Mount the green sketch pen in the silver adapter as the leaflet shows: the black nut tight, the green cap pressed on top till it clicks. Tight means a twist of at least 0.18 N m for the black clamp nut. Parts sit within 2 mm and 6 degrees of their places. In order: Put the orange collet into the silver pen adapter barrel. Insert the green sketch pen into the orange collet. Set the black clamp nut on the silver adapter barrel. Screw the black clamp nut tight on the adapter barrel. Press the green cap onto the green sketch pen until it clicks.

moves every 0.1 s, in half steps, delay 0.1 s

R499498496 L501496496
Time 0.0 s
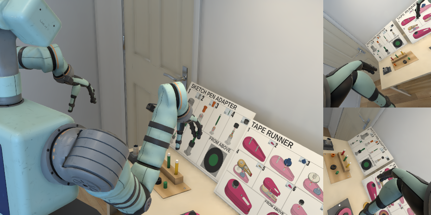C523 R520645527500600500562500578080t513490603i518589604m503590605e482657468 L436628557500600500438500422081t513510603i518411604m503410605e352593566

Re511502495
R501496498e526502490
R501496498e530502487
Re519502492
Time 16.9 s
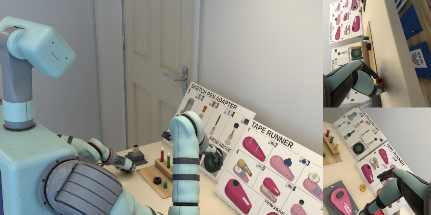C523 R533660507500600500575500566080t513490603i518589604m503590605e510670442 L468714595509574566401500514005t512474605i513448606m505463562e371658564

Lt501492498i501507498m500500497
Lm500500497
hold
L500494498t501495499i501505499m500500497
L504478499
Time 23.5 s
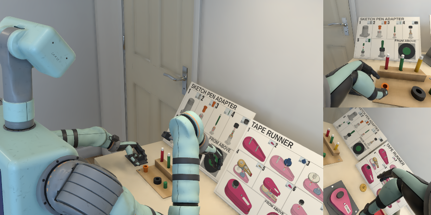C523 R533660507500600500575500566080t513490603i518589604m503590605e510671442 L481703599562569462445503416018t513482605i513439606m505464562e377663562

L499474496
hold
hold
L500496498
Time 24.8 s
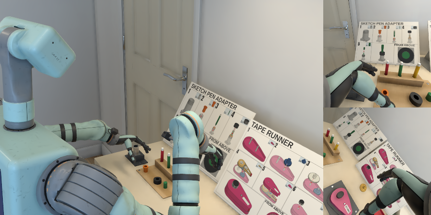C523 R533660507500600500575500566080t513490603i518589604m503590605e510671442 L481697599561569462445503417081t513510604i518413605m503417606e375660563

L501496496502502501500t500498501i500502501m500502500
L503494495510510506500t500492501i500508500m500511499
L505494495517520510500t500488501i500511500m500511500
L505494495522526513500t500489501i500510500m500511500
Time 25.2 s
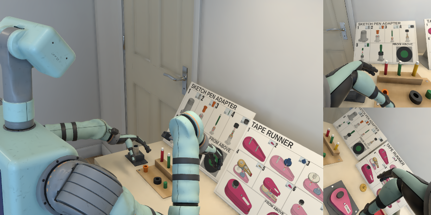C523 R533660507500600500575500566080t513490603i518589604m503590605e510671442 L481697599557573462440505420075t513507604i517419606m503419605e376660564

L505494497522526513500t500491500i500511500m500512500
L505494495522526513500t500495499i500512500m500512500
L505492495522524513500t500497498i500511500m500511500
L505494495522524513500t500493499i500504500m500505500
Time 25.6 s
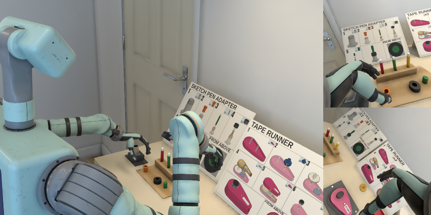C523 R533660507500600500575500566080t513490603i518589604m503590605e510671442 L482697598542584465425510434049t513495605i517433606m503433605e379656567

L506494492522526513500t500489500i500504500m500504500
L506494492520526514500t500499500m500501500
L504496493520526514500t500497500i500506499m500503499
L504496493522526513500i500501500m500501500
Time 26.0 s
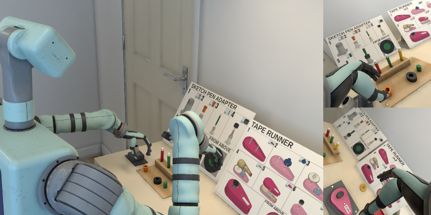C523 R533660507500600500575500566080t513490603i518589604m503590605e510671442 L483697598527592472413511452038t513488605i517438606m503438605e383653569

L504496493522524513500t500495500
L506496492522524513500t500495500
L507496494522526513500i500502500m500501500
L504498493522526513500t500498500i501500500m501500500
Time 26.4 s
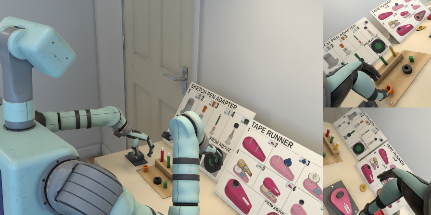C523 R533660507500600500575500566080t513490603i518589604m503590605e510671442 L484697597513598484405508471033t513484605i517439606m503439605e388651570

L504496493520524514500t500499500
L504498493519522512500i500499500m500499500
L504500493517518510500
L506510490510512506500
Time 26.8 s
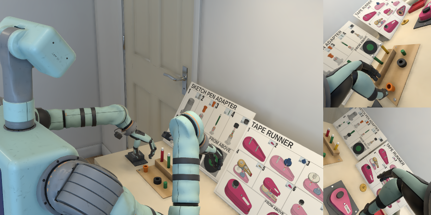C523 R533660507500600500575500566080t513490603i518589604m503590605e510671442 L485698596502600498401502490031t513483605i518439605m504439605e392649571

L506518492
L503512495
hold
hold
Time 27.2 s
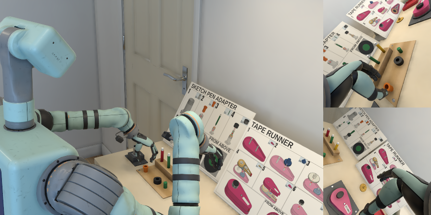C523 R533660507500600500575500566080t513490603i518589604m503590605e510671442 L486701596500600500400500493032t513483605i518439605m503438605e394650570

hold
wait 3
L499508496
L499520496
L500522498
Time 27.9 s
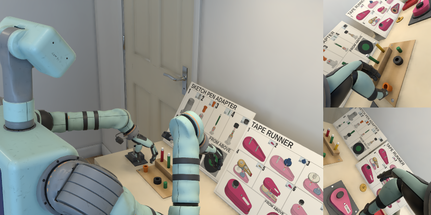C523 R533660507500600500575500566080t513490603i518589604m503590605e510671442 L486703595500600500400500493032t513483605i518439605m503438605e394650570

L498520499
L498518499
L499514496
L499506496
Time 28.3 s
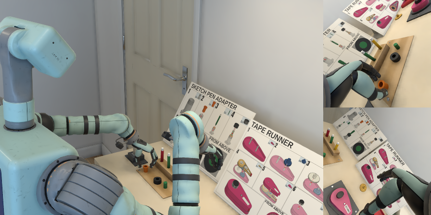C523 R533660507500600500575500566080t513490603i518589604m503590605e510671442 L485708596500600500400500493032t513483605i518439605m503438605e395653569

hold
hold
L500496498t500495500i500506500m500505500
hold
Lt500495500i500506500m500505500
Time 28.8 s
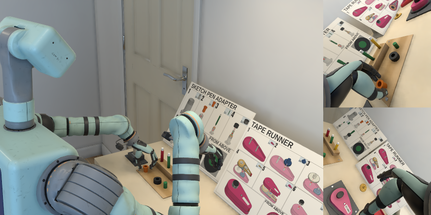C523 R533660507500600500575500566080t513490603i518589604m503590605e510671442 L485709596500600500400500493027t513481605i518442606m503441605e395653568

Lt500495500i500506500m500505500
Lt500496500i500506500m500505500
Lt500496500i500506500m500505500
Lt499500500i500507500m500505500
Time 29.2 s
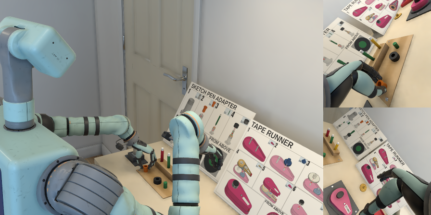C523 R533660507500600500575500566080t513490603i518589604m503590605e510671442 L485709596500600500400500493016t513476605i518449606m503447606e395653568

Lt500496499i500503499m500501499
Lt500491498i500504498m500501499
Lt501486496i500505497m500501498
Lm500503498
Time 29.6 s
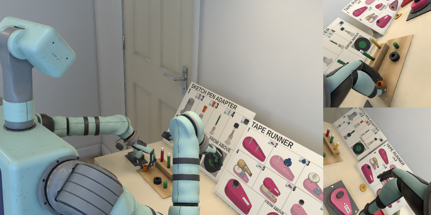C523 R533660507500600500575500566080t513490603i518589604m503590605e510671442 L485709596500600500400500493014t513475605i518451606m503447605e395653568

Li499507498m500505499
Lm500506499
Li499508497
hold
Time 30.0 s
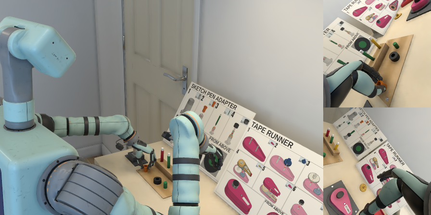C523 R533660507500600500575500566080t513490603i518589604m503590605e510671442 L485709596500600500400500493012t513474604i518450606m503447606e395653568

L500488498
L500474498
L494462510
L485454530
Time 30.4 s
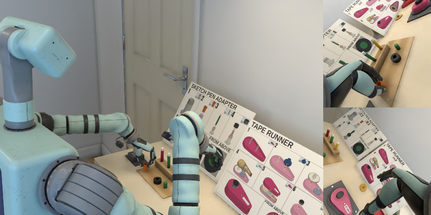C523 R533660507500600500575500566080t513490603i518589604m503590605e510671442 L485706596500600500400500493012t513474604i518451605m503448606e395652569

L475446553500500498500
L467442569
L464444576
L468446573500500498500
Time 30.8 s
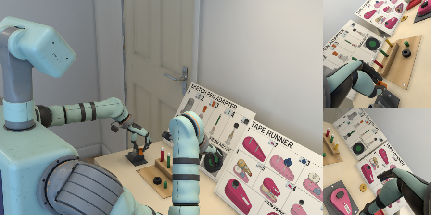C523 R533660507500600500575500566080t513490603i518589604m503590605e510671442 L480695609501600500400501493012t513474604i518451605m503448606e393646572

L472462558
L482486535
L492498516
L497498505
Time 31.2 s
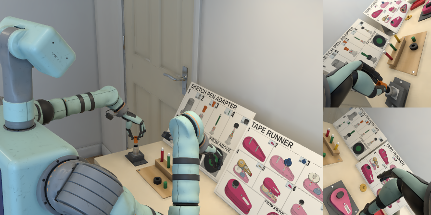C523 R533660507500600500575500566080t513490603i518589604m503590605e510671442 L475689620502600499400502493012t513474604i518451605m503448606e395642574

hold
L499498496502498500500
hold
hold
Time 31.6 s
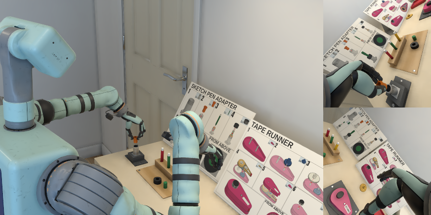C523 R533660507500600500575500566080t513490603i518589604m503590605e510671442 L474690621502600500400502492012t513474604i518451605m503448606e395642574

hold
hold
L500502500492500500500
L501510504484500500500
L501512504482500500500
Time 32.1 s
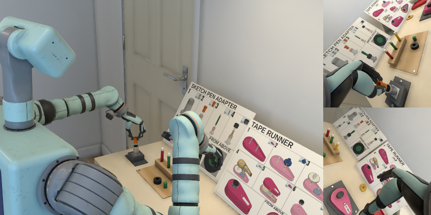C523 R533660507500600500575500566080t513490603i518589604m503590605e510671442 L474690621503600496400502492012t513474604i518451605m503448606e396642574

L500510502484500500500
L500508498i500506498m501505497
L499506496498500500500
L498502499
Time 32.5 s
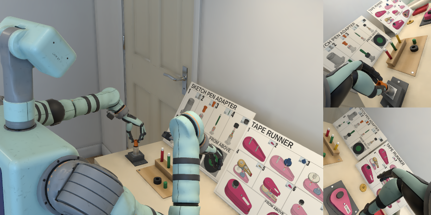C523 R533660507500600500575500566080t513490603i518589604m503590605e510671442 L475694622503599486400502492012t513475604i518451605m503448605e405641572

L498500500502500500500
L499500496513500501500
L500500490523500503500
L499502486527500502500
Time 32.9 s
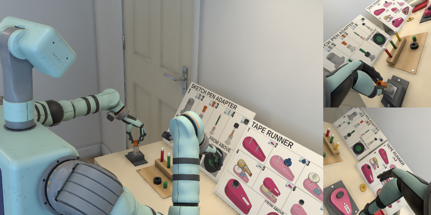C523 R533661507500600500575500566080t513490603i518589604m503590605e510671442 L475695622502600492400501492012t513475604i518451605m504448605e404642572

L498504484527500500500
L499502488516500500500
hold
hold
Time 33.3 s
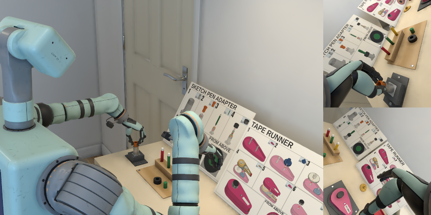C523 R532660507500600500575500566080t513490603i518589604m503590605e510671442 L475696621501600507400502492012t513475604i518451605m504448605e394645573

hold
hold
hold
L500500498496502501500
L500506498494502501500
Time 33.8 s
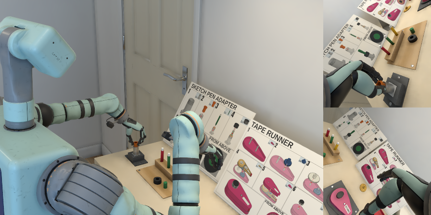C523 R533660507500600500575500566080t513490603i518589604m503590605e510671442 L475696621501600507400502492012t513475604i518451605m504448605e394645573

L501510498494500501500
L500508498494500501500t500491498i499505499m500504499
Lt500497500i500502500m500501500
L499498496t500501500i500499500m500499500
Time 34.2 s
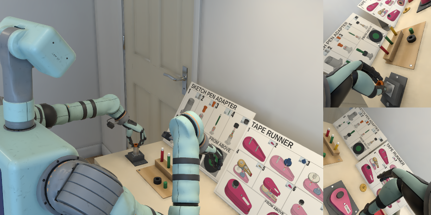C523 R533660507500600500575500566080t513490603i518589604m503590605e510671442 L475698621500600502400500493013t513475604i518451605m503448605e398645572

Lt500501500m500499500
Lt500501499i500498499m500498499
Lt500502500i500497500m500497500
Lt500506500i500492500m500494500
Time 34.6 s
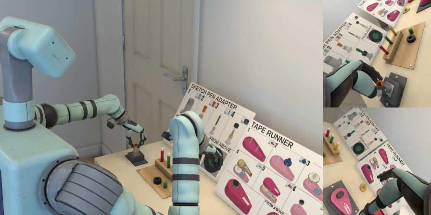C523 R533660507500600500575500566080t513490603i518589604m503590605e510671442 L475699621500600502400500493016t513477605i518450605m503446605e398645572

Lt500506500i500491500
Lt500504500m500496500
Lt500501500
L499492496t500501500i499497500m500498500
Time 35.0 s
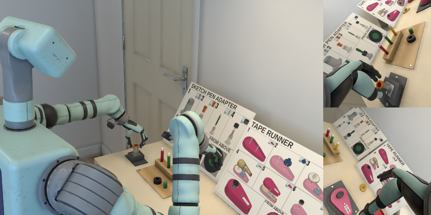C523 R533660507500600500575500566080t513490603i518589604m503590605e510671442 L475699621500600502400500493029t513482604i518441605m503440605e398645572

L501480496t500506500i499493500m500493500
L504464493t500510500i500490500m500490500
L513446485i500492500
L520436479t500505500
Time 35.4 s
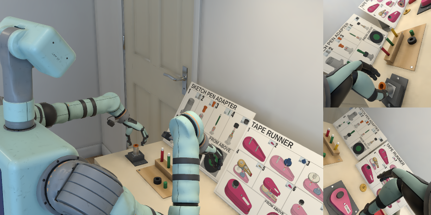C523 R533660507500600500575500566080t513490603i518589604m503590605e510671442 L475695620500600502400500493040t513487605i518434605m503434605e397644573

L520446479
L513460485
L506478492
hold
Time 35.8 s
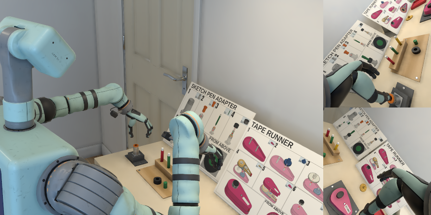C523 R533660507500600500575500566080t513490603i518589604m503590605e510671442 L479684617500600502400500493049t513492605i518430605m503430605e396640574

L499496496
hold
hold
hold
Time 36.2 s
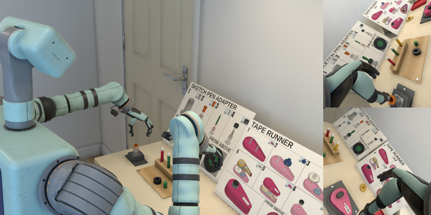C523 R533660507500600500575500566080t513490603i518589604m503590605e510671442 L479684617500600502400500493050t513492605i518430605m503430605e396640574

Lt500502500i499497501m500504499
Lt500508501i498491501m500518491
Lt500514500i496487500m501528476
Lt500515499i496486498m502527464
Lt500511498i497490498m502516471
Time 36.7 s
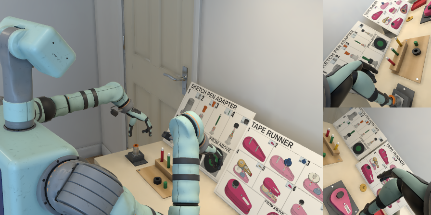C523 R533660507500600500575500566080t513490603i518589604m503590605e510671442 L479684617500600502400500493054t512502605i515418606m504454588e396640574

Lm501506485
Lm500502494
Lm500500495
L503496495502498501500t500498501i500503501
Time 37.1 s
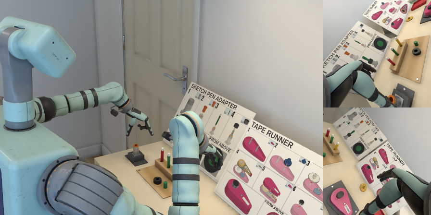C523 R533660507500600500575500566080t513490603i518589604m503590605e510671442 L479684617500600502400500493060t512510603i513412604m505464566e396640574

L514498482511496504500t500492501i500508501
L527500467522494505500t500489501i500512501
L535500457529490508500t500489501i500510500
L540500452533490509500t500491501
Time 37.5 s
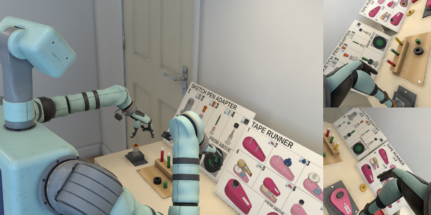C523 R533660507500600500575500566080t513490603i518589604m503590605e510671442 L483684613497599513401498489047t512503604i513424607m505463562e396640574

L543502449535490510500t500494499i500506499e530498495
L546502450535490510500t500497498i500509499
L544502451535490508500t500494499i500511500
L542502451533490509500t500491500i500511500
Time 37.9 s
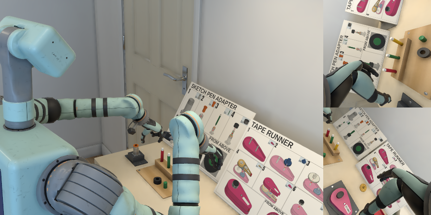C523 R533660507500600500575500566080t513490603i518589604m503590605e510670442 L493685603487592537402494480033t513494605i513433605m505463562e402640573

L542502451533488511500t500489500i500505500
L542502453535488510500t500489500i500505500
L542504453535490508500t500500499
L542504453535490508500t501497499i501509498m500500499
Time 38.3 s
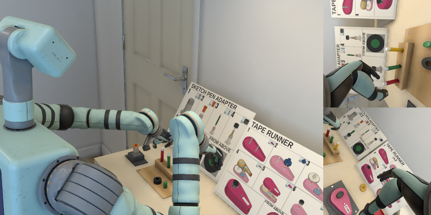C523 R533660507500600500575500566080t513490603i518589604m503590605e510670442 L502686594477579557405494470018t513483605i513441605m505463562e414644568

L542508451535490510500t500497500i500501500m500500501
L540510454535490510500t500496500i500502500m500501500
L529514466531490509500t500500501i499497501m500500501
L514522482522492507500t500499500i499500500
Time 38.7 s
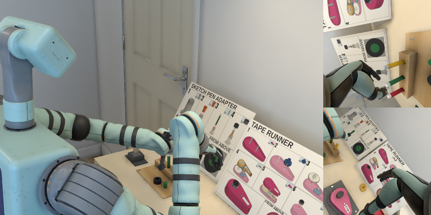C523 R533660507500600500575500566080t513490603i518589604m503590605e510670442 L511688585467560573408496462014t513480604i513444605m505464562e430648557

L502524500513496503500i500498500
L492522510506500501500t500498500i500499500
L492514508
L495504503500500500500
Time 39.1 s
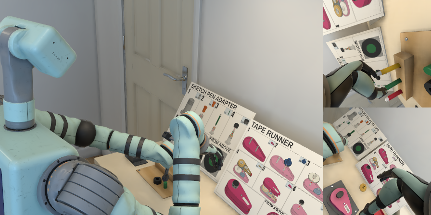C523 R533660507500600500575500566080t513490603i518589604m503590605e510670442 L512693585464552577409497459014t513480604i513443605m505463563e435651551

hold
hold
hold
hold
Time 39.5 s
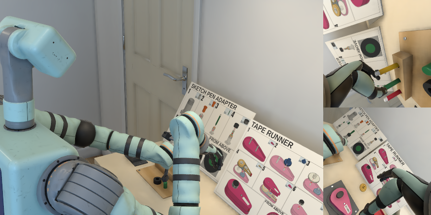C523 R533660507500600500575500566080t513490603i518589604m503590605e510670442 L512694586464552577409497459013t513479605i513443605m505463563e435651551

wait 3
L496496501
hold
L498498499
hold
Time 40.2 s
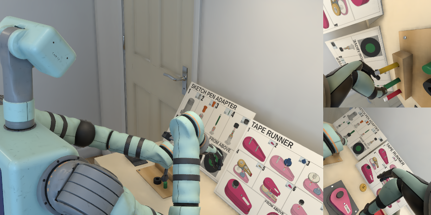C523 R533660507500600500575500566080t513490603i518589604m503590605e510670442 L511694586464552577409497459013t513479605i513443605m505463563e434651551

hold
L494504508
L490510517
L488510519
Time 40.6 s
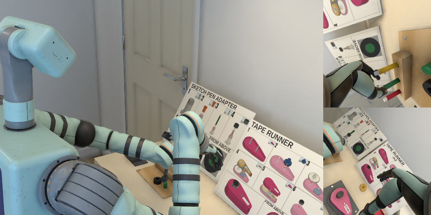C523 R533660507500600500575500566080t513490603i518589604m503590605e510670442 L511694587464552577409497459013t513479605i513443605m505463563e434651551

L488510517
L489508515
L491506512
L493502506e503492503
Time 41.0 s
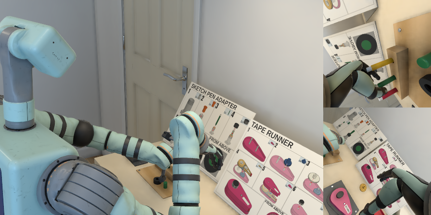C523 R533660507500600500575500566080t513490603i518589604m503590605e510670442 L509697591464552577409497459013t513479605i513443605m505463563e432651553

L496498501e505492503
hold
Lt500497500i500503500
Lt500495500i500505500
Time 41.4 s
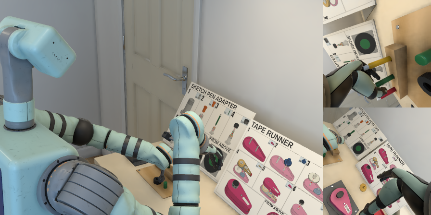C523 R533661507500600500575500566080t513490603i518589604m503590605e510670442 L508698592464552577409497459013t513479605i513443605m505463563e432651553

Lt500495500i500505500
Lt500495500i500505500
Lt499495500i500505500
Lt500495500i501505500
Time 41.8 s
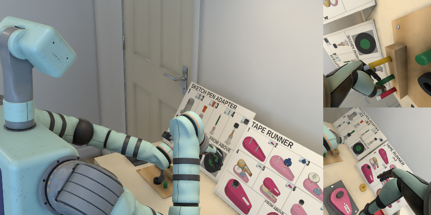C523 R533660507500600500575500566080t513490603i518589604m503590605e510670442 L508698592464552577409497459006t513474605i513448606m505463563e432651553

Lt500495500i501506500
Lt501496499i501504499m500500499
Lt501493497i501508497m500500497
hold
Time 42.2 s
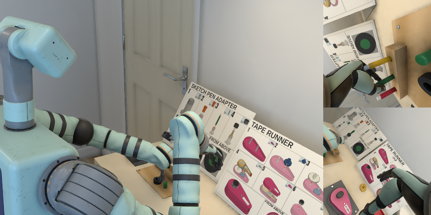C523 R533660507500600500575500566080t513490603i518589604m503590605e510670442 L508698592464552577409497459002t513472605i513451606m505463563e432651553

Lt500490497i501510497m500500497
Li501509498m500500497
Lt501491498
hold
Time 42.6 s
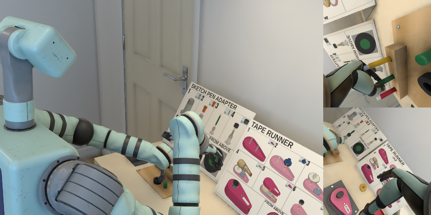C523 R533660507500600500575500566080t513490603i518589604m503590605e510670442 L508698592464552577409497459001t513471604i513451606m505463559e432651553

Li502510497m500500497
L498494499
L498478499
L498462499
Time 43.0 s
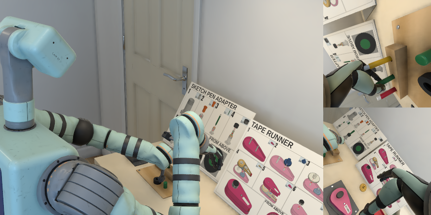C523 R533660507500600500575500566080t513490603i518589604m503590605e510670442 L508698592464552577409497459001t513471605i514452606m505463556e432651553

L498452499500502500500
L494450499500504500500
L479458505500506500500
L458470512502510500500
